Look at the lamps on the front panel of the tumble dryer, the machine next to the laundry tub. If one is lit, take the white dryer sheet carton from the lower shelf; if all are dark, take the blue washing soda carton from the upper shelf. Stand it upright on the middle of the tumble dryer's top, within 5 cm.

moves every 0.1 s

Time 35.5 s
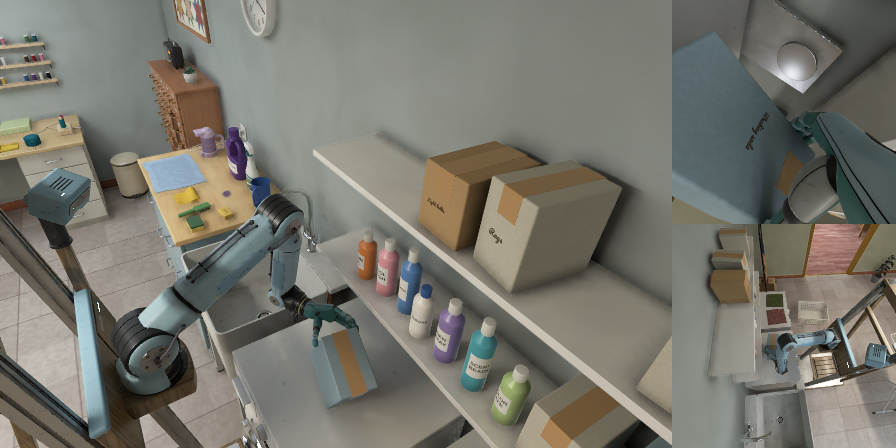C535 R499755465536513407593502536096t512482620i521611620m504610624r488611621l472605601e462653477

R486522528487499495500t500517504r500491502e474543544
R486522527487499495500e468543545
R487523525487499495500e465542543
R489522524488500495500r500491503e463542540
R491520520490500496500e463537535
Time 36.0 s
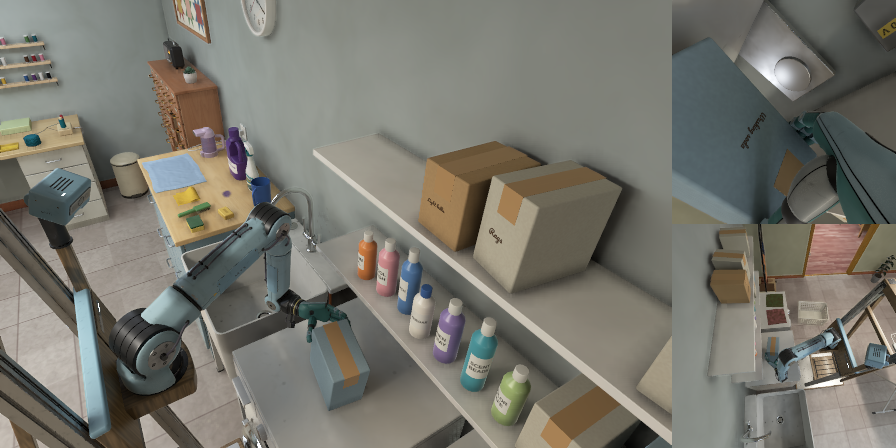C535 R494762475536495407593501536096t515481620i522610620m503610624r488609621l472605601e451669494

R492518517491499497500
R493515513493499497500r500493502e468528524
R494512510494499498500e473524519
R496507506e479516514
R498503503e491508506
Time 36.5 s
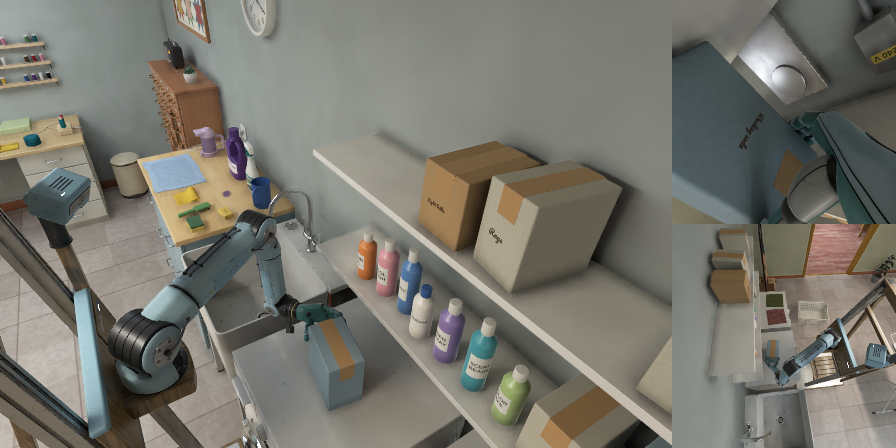C535 R491768481536482408593501536096t516481620i522610620m503610624r488609621l472605601e439681503

Re497502502
Ri499491503m502486501
hold
hold
R500501500t499515503i499493502m501490501r500495501
R500502500t499505502i500498501m500496501r500498501
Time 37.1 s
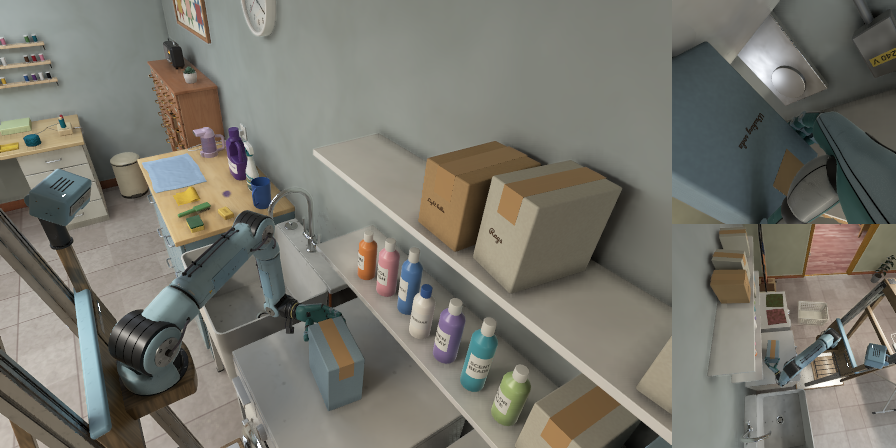C535 R491769482536482408593501536096t516482620i522611620m504610624r488610621l472605601e438681504

Rt500499500i500501500m499500500r500501500
R499501500t499499499m500500499l500501499
R499499500t499500499i500500499m500500499r500500499
R499499501t499500499i500500499m500501499r500501499l500502498
Rt499498498i500503498m500503499r500503498l500504498
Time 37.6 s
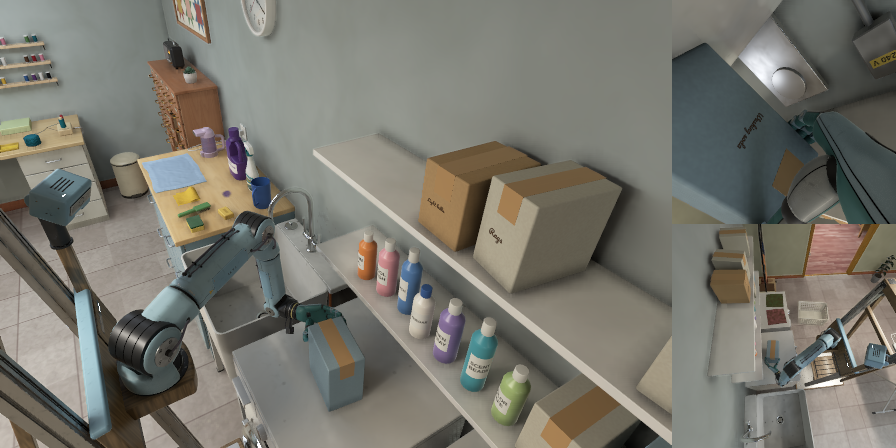C535 R491770482536482409593501536096t516479618i523613619m503612623r488612620l472607600e438682504

R498499502t499494496i499509494m501508495r500508495l500508494
R497497505t501490493i499513491m501511492r500512491l499510492
R494495510t499490493i499513491m501510492r500509493l498511490
R491490516t499492493m500510491r500509492l498509492
R487485520t499495495i500504497m500508493r500508493l498507492e480490508
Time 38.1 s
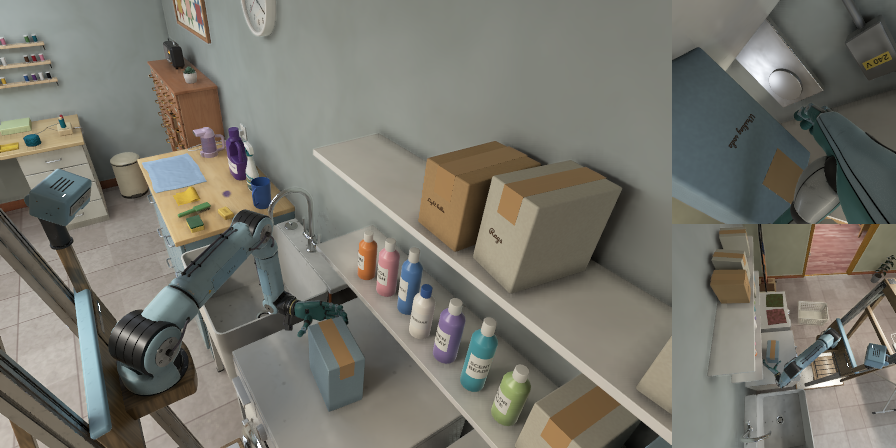C535 R490768486536482409593501537096t515466609i521629608m504627611r488626609l470622588e436681504

R481478523t500497496e472484511
R475472525
R469467524r500501499e465472509
R466464521e459470509
R465465517
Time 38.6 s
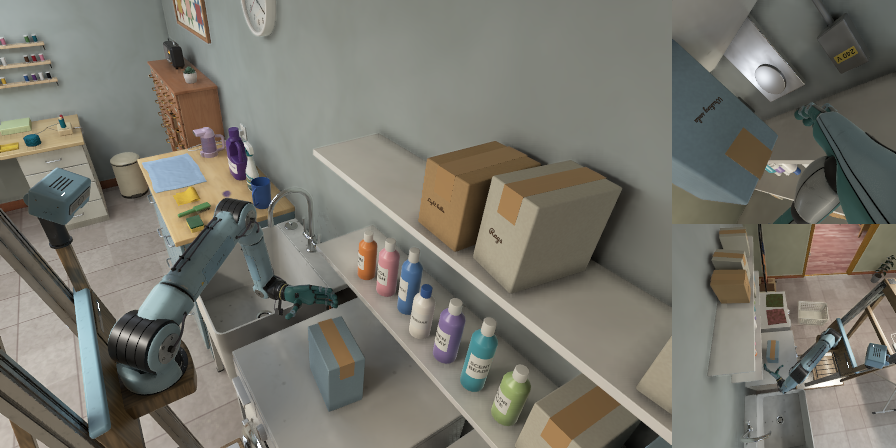C535 R479757495536482409593501537096t515464606i521630607m504631608r488631605l470624585e425672508

R469470512
R478479507
hold
hold
hold
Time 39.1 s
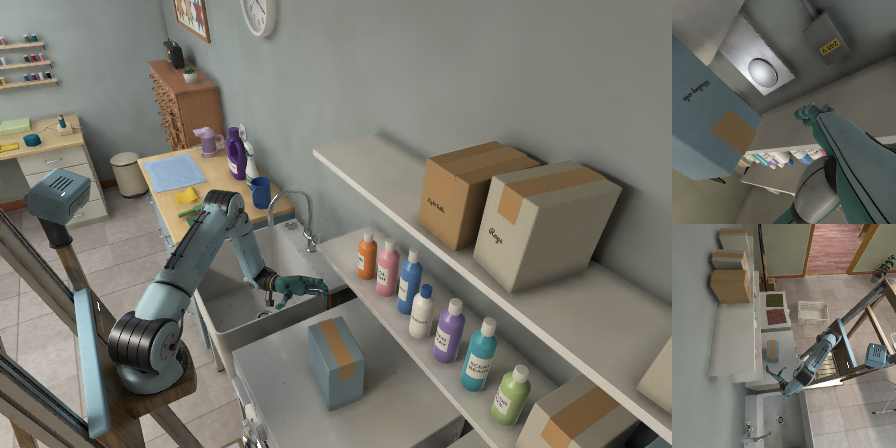C535 R473751497536482409593501537096t515464606i521630607m504631608r488631605l470624585e417665509

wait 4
R500500498
hold
hold
hold
R500499499
